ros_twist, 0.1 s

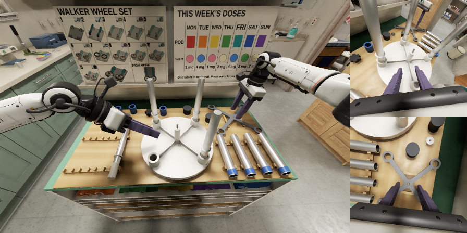R 616 -344 64, 0 12 -99, 100 -1 0, 60. L 441 66 142, 16 -67 -73, -73 -58 36, 44. Base. Head -3 44. Camera 152 -4 493, 72 -3 -69, -5 -100 0

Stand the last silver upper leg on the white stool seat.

right_twist: {linear: {x: 0.000, y: 0.000, z: 0.000}, angular: {x: 0.00, y: 0.00, z: 0.00}}
right_gripper: {position: 0.060}
left_twist: {linear: {x: 0.042, y: 0.113, z: -0.050}, angular: {x: 0.42, y: 0.42, z: 0.41}}
left_gripper: {position: 0.044}
cmd_vel: {linear: {x: 0.000, y: 0.000}, angular: {z: 0.00}}
head: {pan: 0.00, tilt: 0.00}
